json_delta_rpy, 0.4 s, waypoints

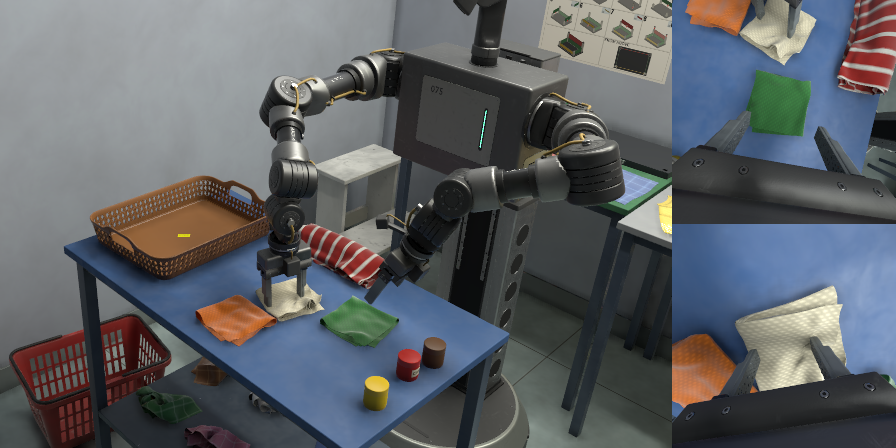R 593 -84 17, -4 1 -100, -96 28 4, 70. L 514 130 107, 8 -44 -90, -100 -9 -4, 89. Base. Camera 1591 918 947, -67 -58 -47, -68 73 7

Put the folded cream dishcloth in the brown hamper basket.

{"right": {"position": {"x": -4.6, "y": 0.9, "z": -0.9}, "rotation": {"roll": 0.1, "pitch": -0.1, "yaw": 0.0}, "grip": 0.69}, "left": {"position": {"x": 0.0, "y": -0.2, "z": 0.0}, "rotation": {"roll": 0.3, "pitch": -0.3, "yaw": 0.2}}}
